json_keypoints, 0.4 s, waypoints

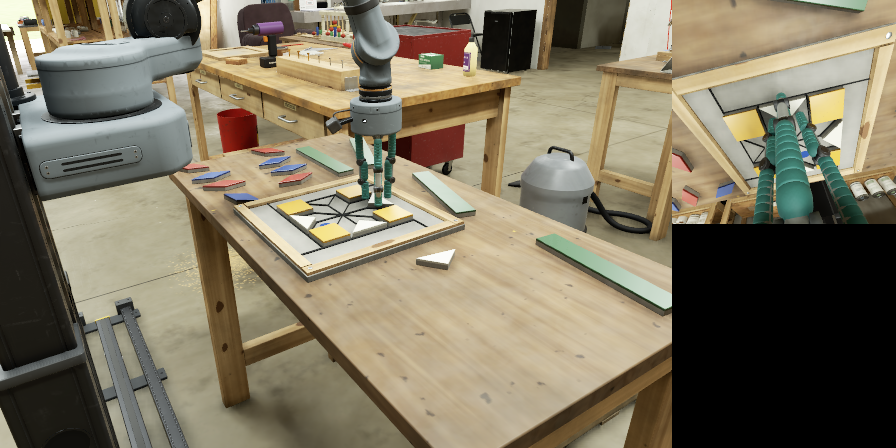R 550 57 39, 1 0 -100, 51 -86 0, 38. Base. Camera -17 -776 451, 44 79 -43, 86 -50 -4
{"arm": {"points": [549.1, 57.4, 158.5, 535.1, 82.4, 38.4, 564.6, 32.1, 38.6]}, "base": [0.0, 0.0, 0.000]}

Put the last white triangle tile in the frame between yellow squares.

{"arm": {"points": [541.6, 10.6, 183.1, 529.2, 41.0, 63.1, 554.4, -19.3, 63.1]}}
